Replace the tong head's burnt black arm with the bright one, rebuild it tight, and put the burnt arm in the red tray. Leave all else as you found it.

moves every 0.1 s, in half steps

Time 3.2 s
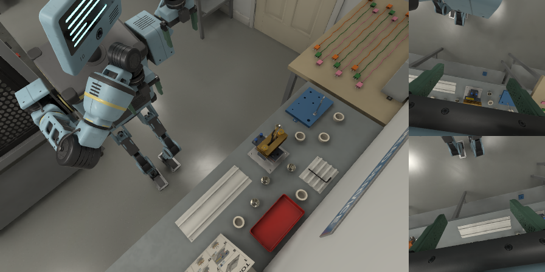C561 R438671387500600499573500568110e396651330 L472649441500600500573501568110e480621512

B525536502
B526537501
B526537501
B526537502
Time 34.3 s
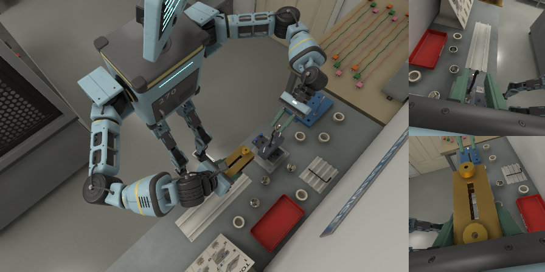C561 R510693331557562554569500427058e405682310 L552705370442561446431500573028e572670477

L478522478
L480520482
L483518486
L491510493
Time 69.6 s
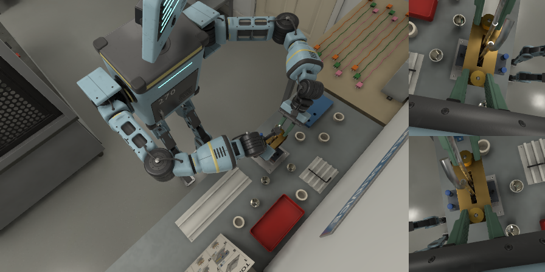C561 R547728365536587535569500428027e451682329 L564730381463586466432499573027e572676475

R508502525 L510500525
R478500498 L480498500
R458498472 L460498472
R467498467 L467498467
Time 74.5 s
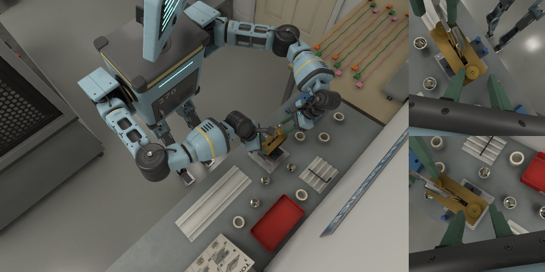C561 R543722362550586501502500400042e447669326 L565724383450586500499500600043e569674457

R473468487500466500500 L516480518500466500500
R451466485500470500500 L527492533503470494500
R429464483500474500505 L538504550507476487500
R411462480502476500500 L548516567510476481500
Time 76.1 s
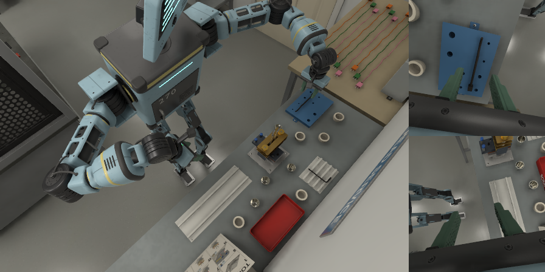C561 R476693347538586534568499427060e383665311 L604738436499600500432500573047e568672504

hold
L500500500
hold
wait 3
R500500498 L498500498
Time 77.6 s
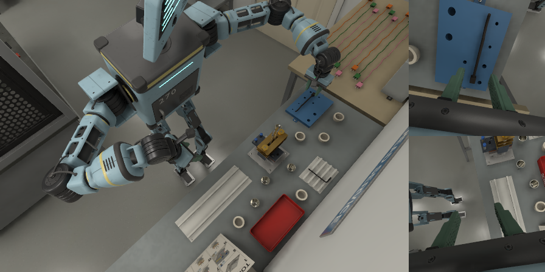C561 R476693347537586534569500427060e383665311 L613745444499600500431499573043e568675505

L548544545
L539548536
L528550525500500500497
L515548511
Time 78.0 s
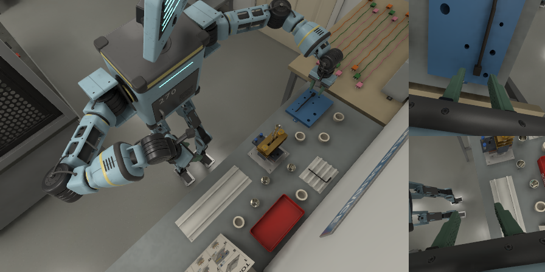C561 R476693347537586534569500427060e383665311 L621756451499600500431499572040e568678504

L504542502500500498496
L500534500
L500524500
L500514500
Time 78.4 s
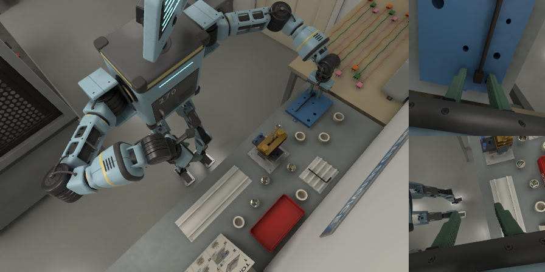C561 R476693347537586534569500427060e383665311 L621763451500600500431500573036e569681502

hold
hold
L500498500498500500464
hold
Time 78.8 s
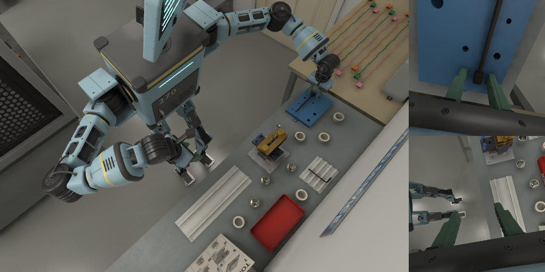C561 R476693347537586534569500427060e383665311 L621763452500600500431500573028e569681502

L500500500
hold
hold
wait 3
L500478500e500484504
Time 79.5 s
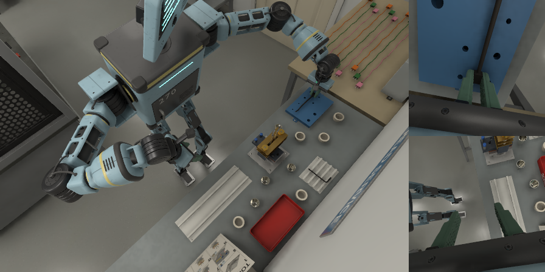C561 R476693347537586534569500427060e383665311 L621763452500600499431500573013e569681502

L498450498
L495422493
L487408485
L475408466493500493500
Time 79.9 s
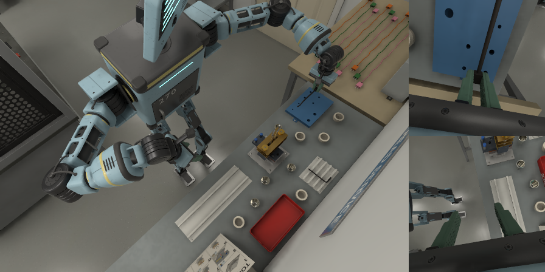C561 R476693347537586534569500427060e383665311 L620747450500600499431501573013e568676506

L465416447485500487500
L457422438485500487500
L454426434485500487500
L452430431483500486500
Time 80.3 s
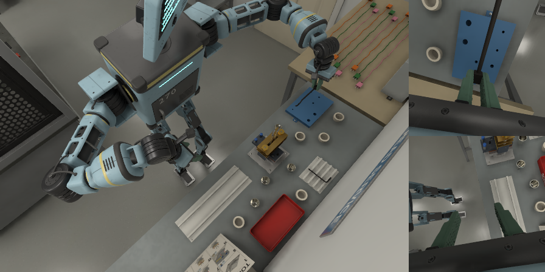C561 R476693347537586534569500427060e383665311 L611730437511599489432516572013e566672510

L452430431483500486500
L454428432483500484500e503480490
L454428430481500484500e503476488
L452428431481500484500
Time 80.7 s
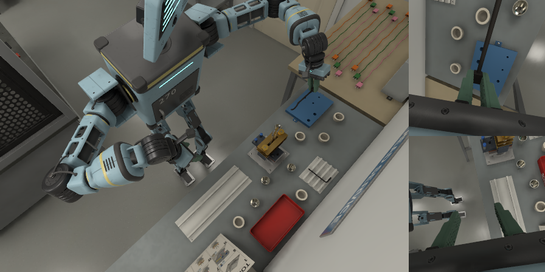C561 R476693347537586534569500427060e383665311 L601714422523594476435533568013e566668509

L452428431483500484500
L454428432483500484500
L454430434483500484500
L455432438483502484500
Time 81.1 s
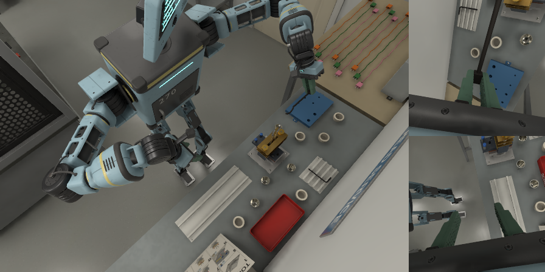C561 R476693347537586534569500427060e383665311 L590698407534587464440549563013e568663503

L461440444487502487500
L474458459491500491500
L484476476492500495500e499482484
L493488489e498488496
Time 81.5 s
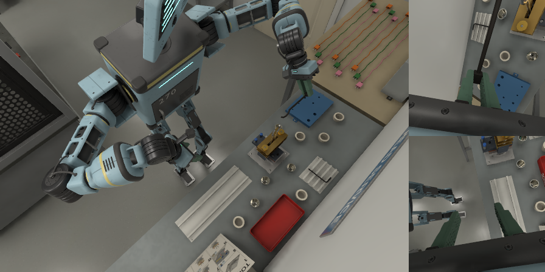C561 R476693346537586534569500427060e383665311 L584689397540581458444558559013e569659496

hold
hold
hold
hold
B500498500
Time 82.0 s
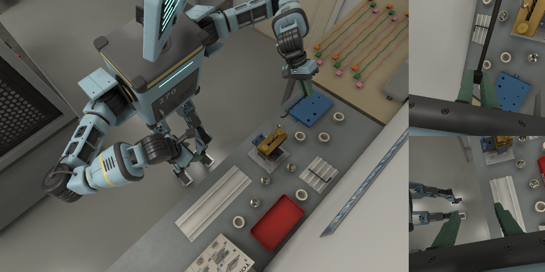C561 R476693347537586534569500427060e383665311 L584688397540581457444559559013e569659496

B500494500
B500490500
B500486500
B500482500
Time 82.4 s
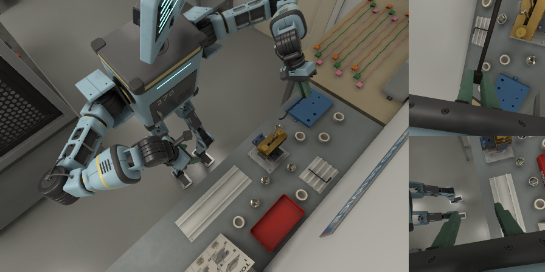C561 R473693344537586534569500427060e380665308 L581688394540581457444559559013e566659494

L498500500 B500478500
B500475500
B500472501
B500470501
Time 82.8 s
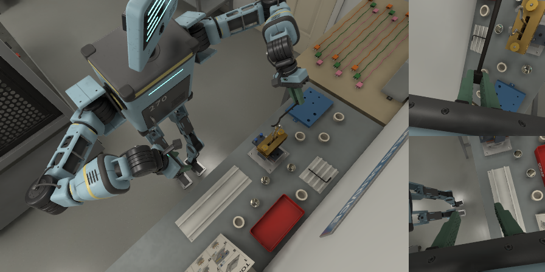C561 R465693337537586534569500427060e372665301 L573688387540581457444559559013e558659486

B500467500
B500465500
B500464500
B500463501
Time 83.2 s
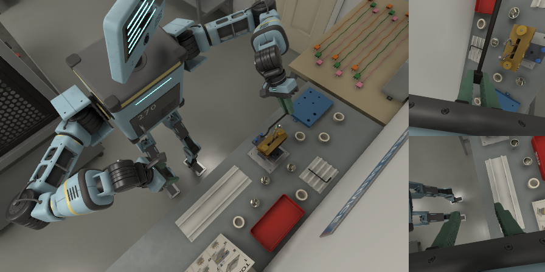C561 R454693326537586534569500427060e361665290 L562688377540581457444559559013e547659476

B500462501
B500463500
B500463500
B500464500
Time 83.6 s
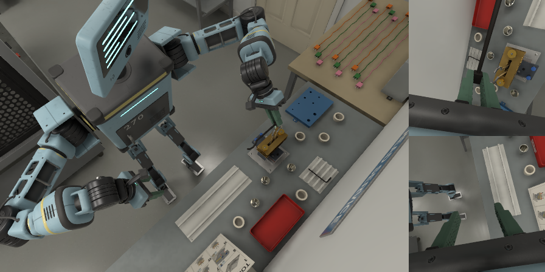C561 R442693315537586535569500427060e349665279 L550688366540581457444559559013e535659465

B500465501
B500467500
B499469500
B499471500
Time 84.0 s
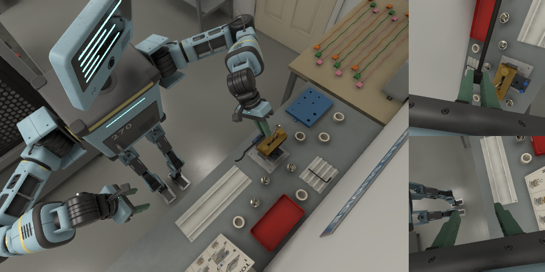C561 R432693305537586535569500427060e339665269 L539688355540581457444559559013e524659455

B500474501
B500478501
B500481500
R502500502 B500485500
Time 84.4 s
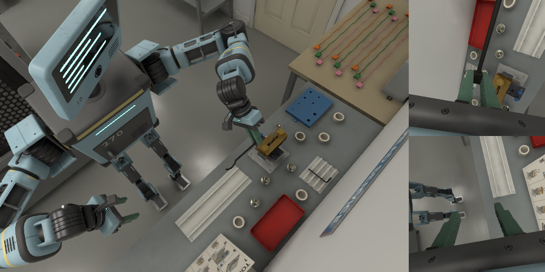C561 R424693298537586535569500428060e331665262 L532688349540581457444559558013e517659448

B500489500
B500493500
hold
hold
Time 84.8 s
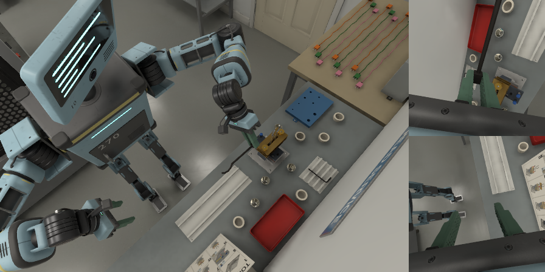C561 R422693295537586535569500428060e329665259 L529688346540581457444559558013e514659446

hold
L509510491
L518524478
L532542463
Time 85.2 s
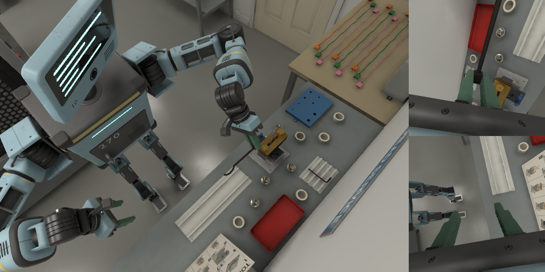C561 R422693296537586535569500428060e329665259 L532691345540581457444559558013e515660444

L542552454
L549560448
L551564444
L551566444
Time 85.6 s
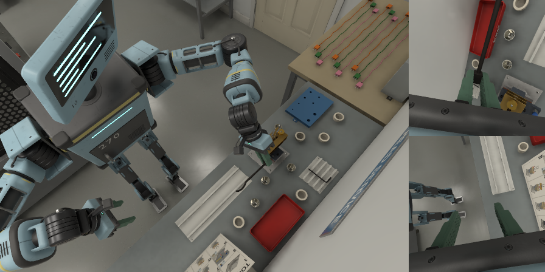C561 R422693296537586535569500428060e329665259 L542704334540581458444558559013e517664434

L551564442e503520444
L551564442e501520440
L551564442e498526436
L551568444e496532433
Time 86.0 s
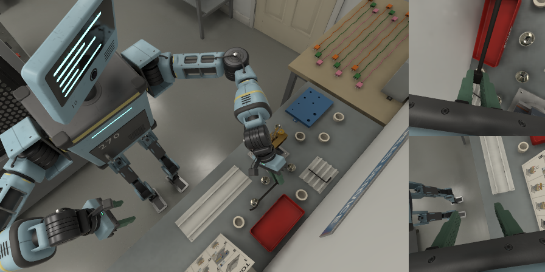C561 R422693296536586535569500428060e329665259 L553719321540581458444558559013e517669420

L551562444
L547560452
L538544457
L527530470
